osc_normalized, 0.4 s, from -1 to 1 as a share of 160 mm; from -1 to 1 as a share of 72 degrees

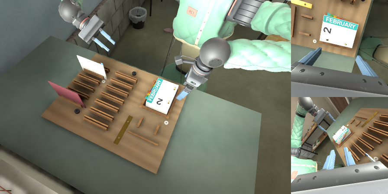R 703 -184 1036, -7 89 -45, 88 -16 -44, 29. L 660 173 979, 5 -23 -97, -98 -19 0, 110. Base. Camera 1087 260 1530, -45 -29 -85, -57 82 2

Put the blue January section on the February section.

[0.199, -0.331, -0.068, -0.119, -0.143, 0.138, 0.48, 0.000, 0.000, 0.000, 0.000, 0.000, 0.000, -1.00, 0.000, 0.000, 0.000]
